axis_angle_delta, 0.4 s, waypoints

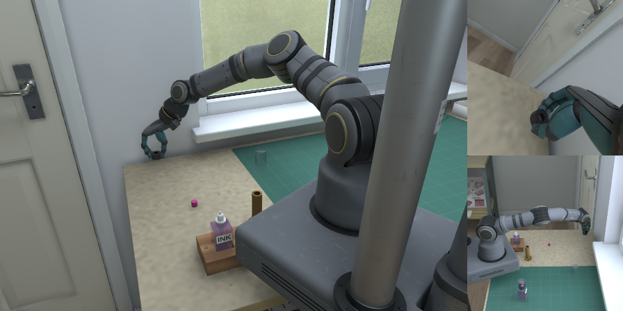R 654 64 54, 0 0 -100, 81 58 0, 21, tips 12 22 104, 20 55 105, 6 55 105. Base. Camera -178 491 518, 66 -58 -47, -67 -74 -3

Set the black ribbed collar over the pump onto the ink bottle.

position: -9.7 -0.1 6.2; rotation: 0.00 0.03 -1.00 10.8; gripper: 0.6; thumb: 0.3 2.4 -0.8; index: -0.2 -1.3 -0.4; middle: -0.1 -1.1 -0.5
base: 0.0 0.0 0.0
